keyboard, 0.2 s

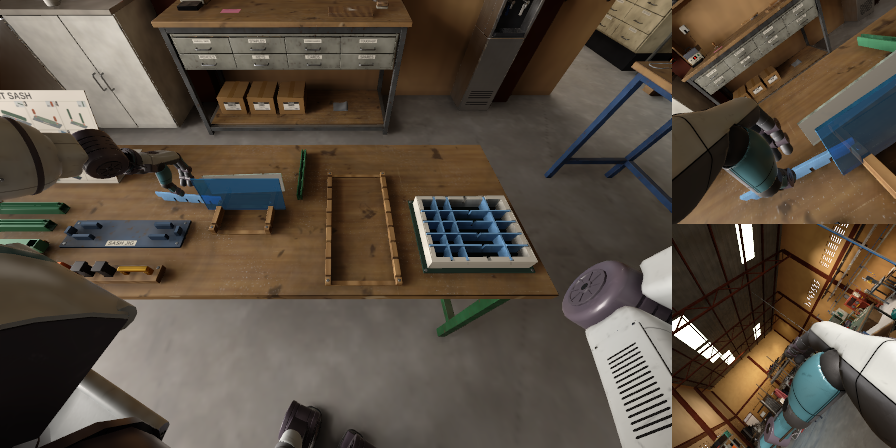R 645 -148 73, 89 -15 42, 37 -30 -88, 119, tips 21 -14 152, 30 130 154, 6 130 155. L -496 590 563, 3 100 0, -9 0 -100, 22, tips 21 -37 153, 33 -79 155, 9 -79 154. Base. Head 24 55. Camera 1427, 0 82 57, 100 0 0

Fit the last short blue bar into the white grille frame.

L> d3 f1 s1 j1
